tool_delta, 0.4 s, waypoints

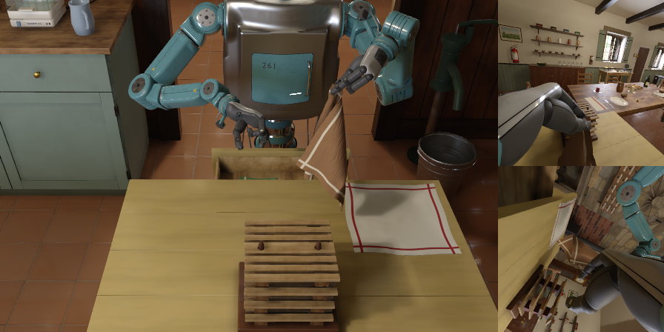R 8 813 1113, 0 26 -97, 99 -16 -5, 26, tips 15 18 124, 15 75 125, 6 44 74. L 201 593 1025, -76 64 -11, 0 17 98, 0, tips 14 -38 126, 17 -52 126, 7 -45 63. Base. Camera 1779, 0 62 78, 100 0 0

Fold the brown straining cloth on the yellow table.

R500500500500500500499t500500500i500500501m500500499 Lt502477491i503520491m500500500
